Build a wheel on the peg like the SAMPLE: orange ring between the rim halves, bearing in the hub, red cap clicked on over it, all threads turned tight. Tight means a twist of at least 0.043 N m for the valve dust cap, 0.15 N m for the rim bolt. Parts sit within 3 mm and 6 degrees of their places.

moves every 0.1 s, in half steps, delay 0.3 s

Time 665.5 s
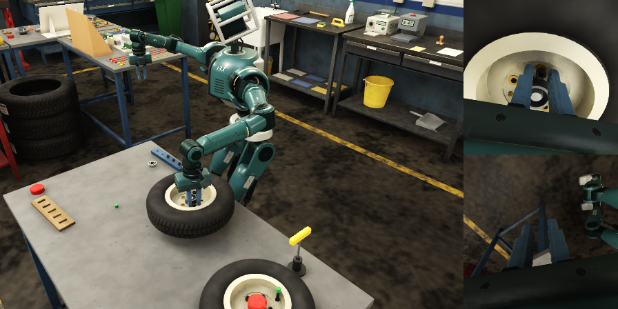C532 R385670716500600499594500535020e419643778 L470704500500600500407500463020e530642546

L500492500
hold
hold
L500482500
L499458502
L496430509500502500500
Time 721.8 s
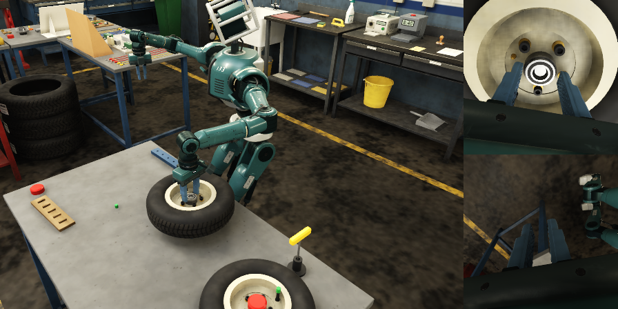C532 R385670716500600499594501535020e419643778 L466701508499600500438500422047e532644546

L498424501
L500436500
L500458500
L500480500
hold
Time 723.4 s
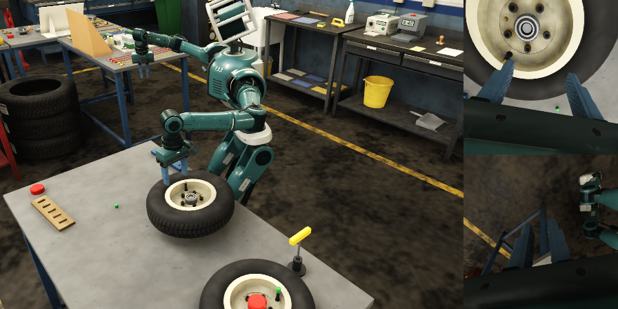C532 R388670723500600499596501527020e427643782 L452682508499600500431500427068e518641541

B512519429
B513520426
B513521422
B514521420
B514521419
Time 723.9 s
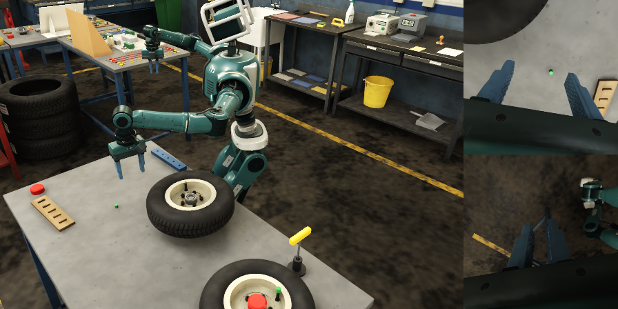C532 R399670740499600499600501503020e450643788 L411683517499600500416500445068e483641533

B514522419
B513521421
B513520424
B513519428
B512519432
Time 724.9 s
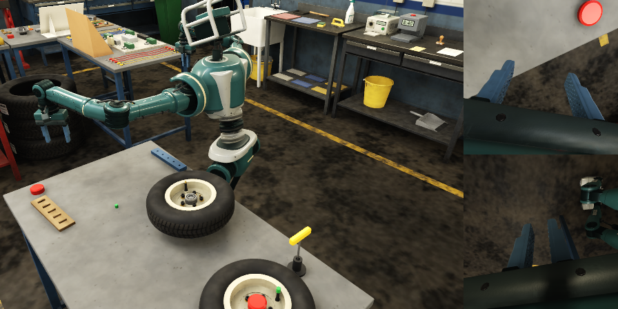C532 R439670769499600500586501449020e509643781 L328683574500600501400500499068e398641549

B503506478
B502503488
hold
hold
hold
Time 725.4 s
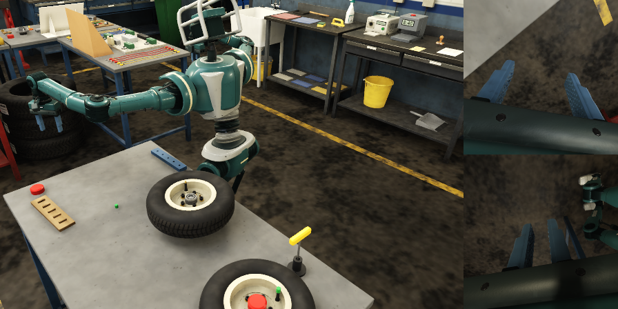C532 R451670772499600500578501437020e521643774 L313683595500600501401500513068e379641560

hold
hold
L498510486500494500500
L494522469500486500500
L489538443500474500500
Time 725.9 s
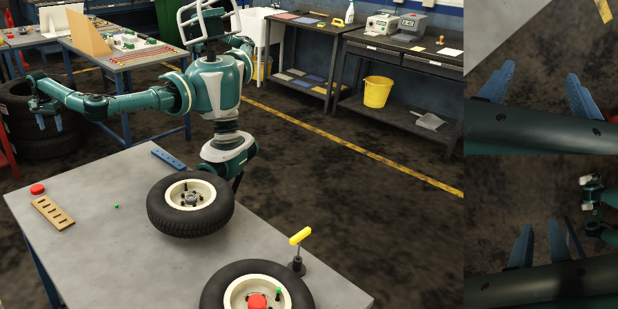C532 R452670772499600500577500437020e522643774 L313682596500600501401500514068e378641560

L486552421500464500500
L484564407500458500500
L482568399500454500500
L482570397500454500500
L483570401498456501500
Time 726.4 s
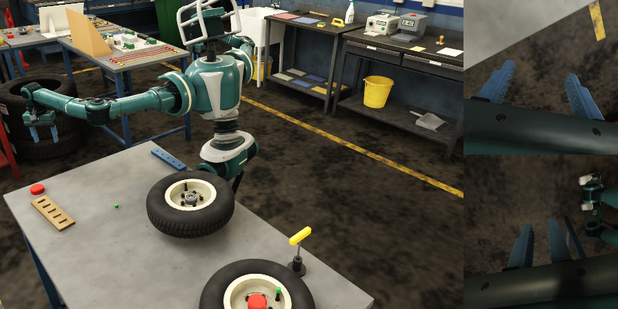C532 R452670772499600500577501437020e522643774 L310692582500600501400500492068e381644557

L487568419498462501500
L490564438498470501500
L492552463500482500500
L495538483
L498520492
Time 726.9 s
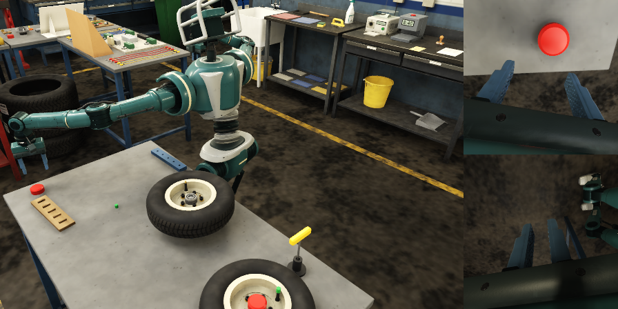C532 R452670772499600500577501437020e522643774 L306711557500600500411500454068e381647556

L498506499499500502500
hold
hold
L506514490499500498500
L510528483
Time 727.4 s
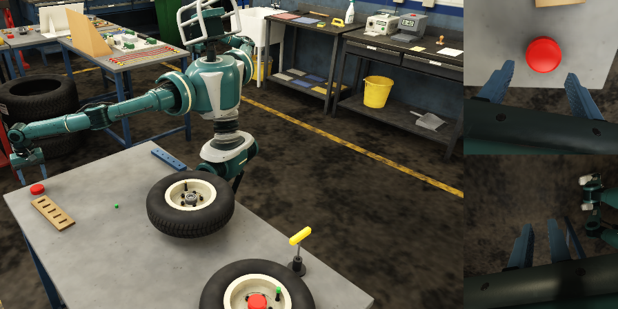C532 R452670772499600500577501437020e522643774 L305718553500600500414500449068e379649559

L507534486
L502532493
L500520500
L500506500500500500460
L500500500500500500460
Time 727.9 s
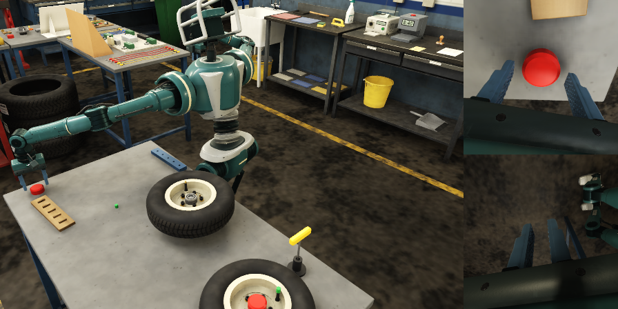C532 R452670772499600500577501437020e522643774 L307724550501600500414500449068e379651559

L500500500500500500460
hold
hold
L500500500500500500460
L500500500500500500460
L500500500500500500490
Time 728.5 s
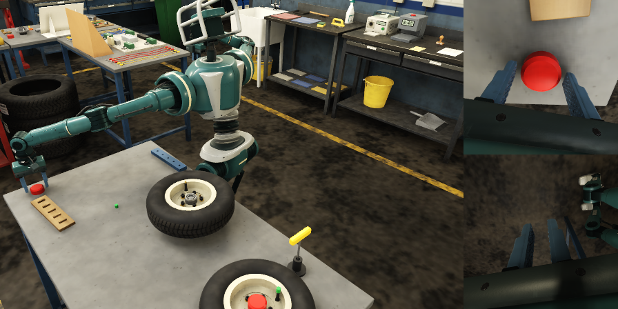C532 R452670772499600500577500437020e522643774 L307726550501600500414500449058e379652560

L500496500500500500490
L500480500500500500490
L501462502
L507450511500504500500
L513446526500510500500
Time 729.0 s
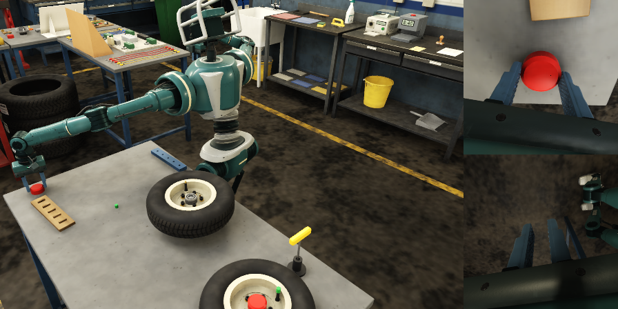C532 R452670772499600500577500437020e522643774 L307725550501600500414500449050e379652560

L528448553500522500500
L542454584502534499500
L552458604502540499500
L556464612501544498500
L556468614499546498500
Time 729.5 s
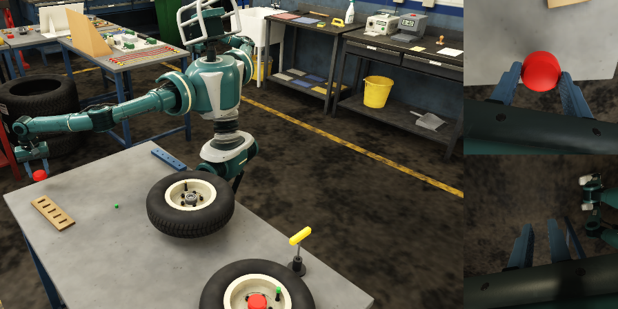C532 R452670772499600500577500437020e522643774 L311711559500600499408500460050e384648553

L557468615501546498500
L557466615501546498500
L557468615501546498500
L557468617501546498500
Re499500498 L557468615501546498500e467486533
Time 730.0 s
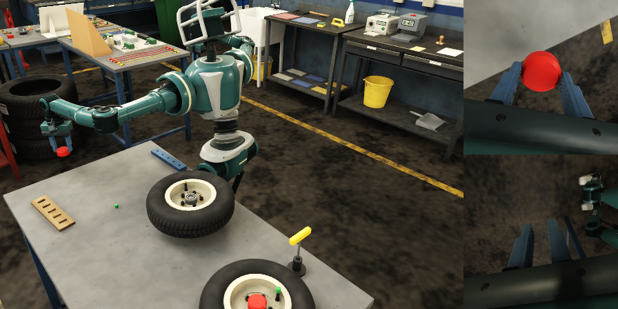C532 R452670772499600500577500437020e522643774 L326701589500600500400500500050e390647548

Re499500498 L556468614502546499500e463480541
L556466614500546500500e459480550
L556466614499544498500e455482557
L556466614499544498500e454478568
L556468614502546499500e456470578
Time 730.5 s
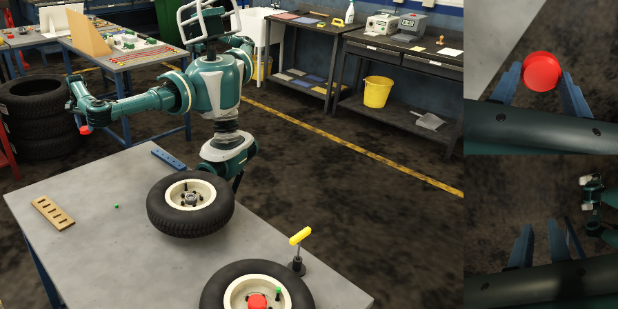C532 R452670772499600500577500437020e522643774 L341692620500600500409500542050e382644555

L554468612502544499500
L548470599502538499500
L540476581502532499500
L530484558502524499500
L518490537500516500500
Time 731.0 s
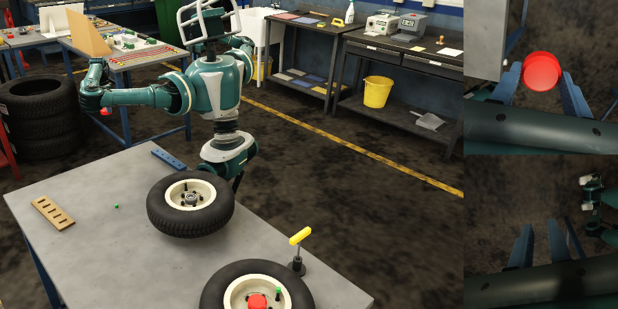C532 R452670772499600500577500437020e522643774 L357683650500600500434500575050e370638574

L509494518
hold
hold
hold
L500500500
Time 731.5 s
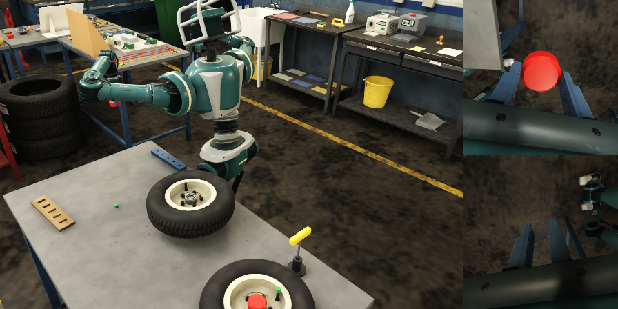C532 R452670772499600500577501437020e522643774 L362680662500600500448500585050e366635587

B500500501
B500500506
B499500516
B498499528
B497499539
B496499549
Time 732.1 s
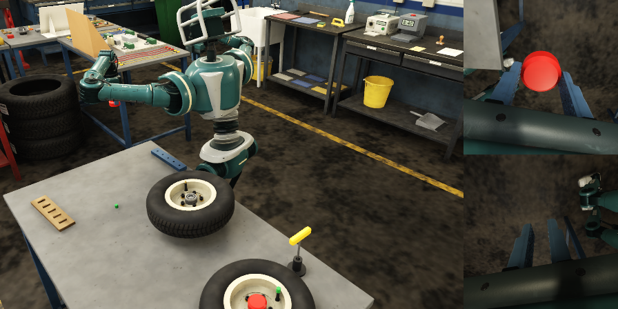C532 R450670772499600500578501438020e521643774 L362680660500600500446500584050e367635586

B496499558
B496499566
B496499571
B495498575
B494498577
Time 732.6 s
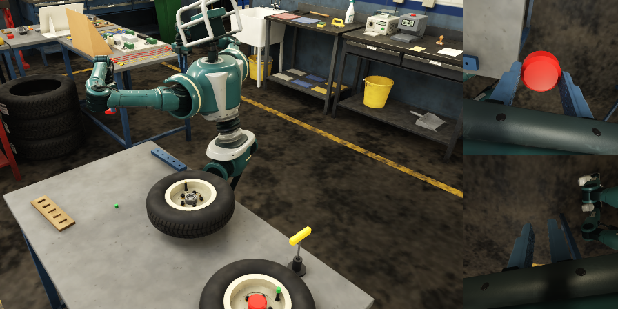C532 R430670763499600499588500453020e502643778 L363680638500600500432500573050e379635568

B494499577
B495499576
B496498573
B496498568
B496499562
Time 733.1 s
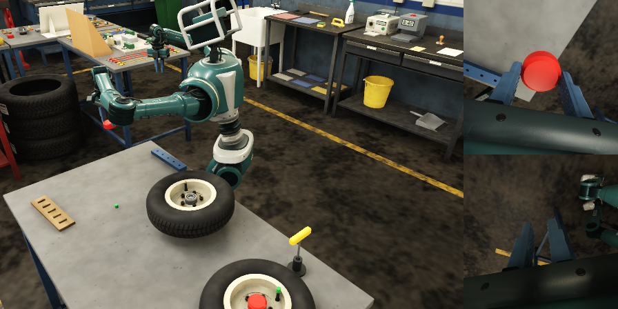C532 R401670741499600499598500480020e466643776 L373680602500600500414500551050e408635540

B496499554
B497499544
B498500533
B499500522
B499500511
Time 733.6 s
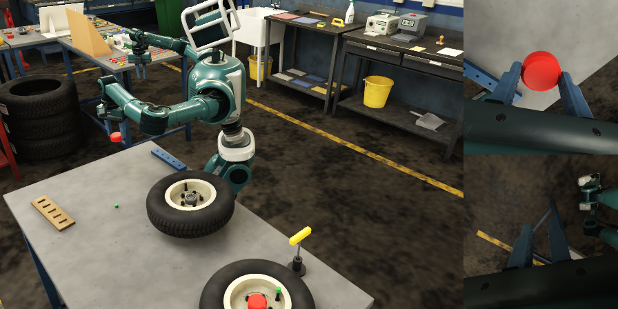C532 R383670718500600499600500503020e436643766 L388680576500600500404500529050e438635523

B500500507
B501501512
B503502524
B505503536
B506504546
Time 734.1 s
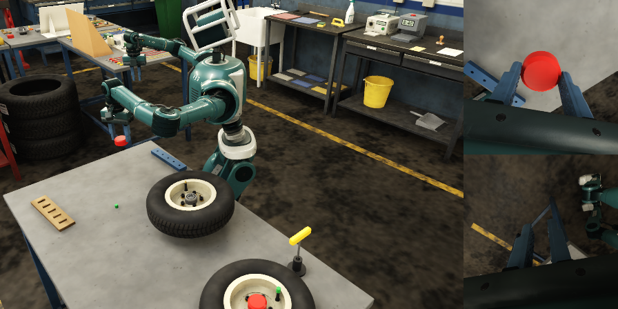C532 R379670711500600499600501510020e428643762 L393680570500600500403500523050e448635520

B506504555
B507505563
B508506570
B509506574
B509506576
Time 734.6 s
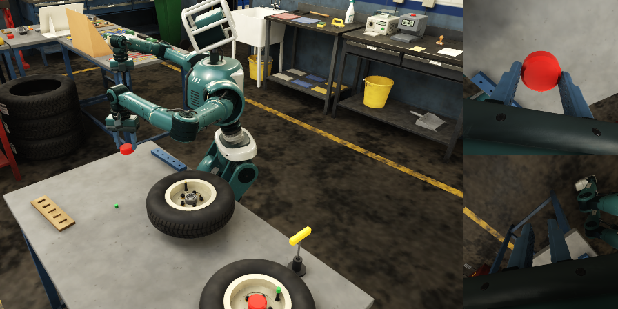C532 R367670689500600499597500526020e409643749 L404680552500600500400500507050e464635512

B509507578
B509507578
B509506575
B509506570
B508505564
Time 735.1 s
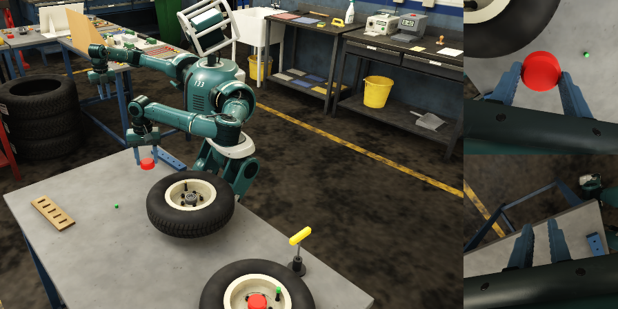C532 R355670647500600499585500552020e379643718 L430680526500600500402500478050e498635505

B506505557
B505504547
B505503537
B504502527
B502501516
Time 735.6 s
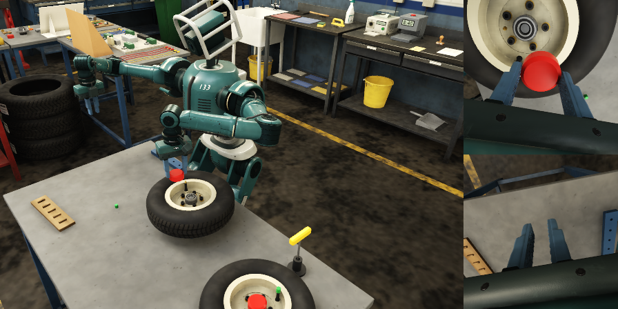C532 R355670609500600499570500571020e360643682 L457680511500600500411500455050e530635508

hold
hold
hold
hold
hold
